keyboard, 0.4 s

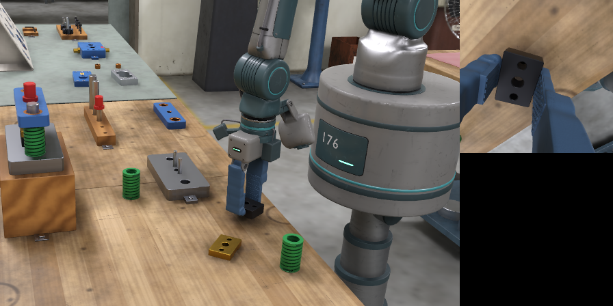R 77 532 1057, 0 100 0, 60 0 80, 40. Base. Camera 561, 3 38 92, 100 -7 0

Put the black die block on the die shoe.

> a48 r47 w51 e12 x13
